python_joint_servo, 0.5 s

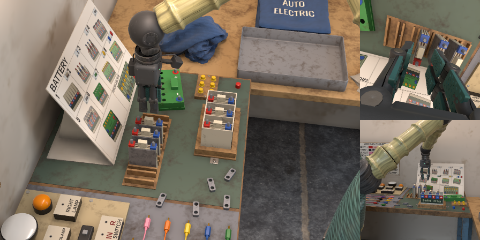R joints 133 26 41 100 -53 -64 23, 752 -123 171, -1 -1 -100, -42 91 -1, 32. Torso joints 604. Camera 124 715 1133, 38 -60 -70, -83 -55 2
arm.servo_j([2.325, 0.451, 0.722, 1.745, -0.917, -1.117, 0.402])
arm.gripper.move(0.032)
torso.move(0.604)

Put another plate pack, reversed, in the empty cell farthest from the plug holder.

arm.servo_j([2.307, 0.440, 0.715, 1.744, -0.927, -1.086, 0.411])
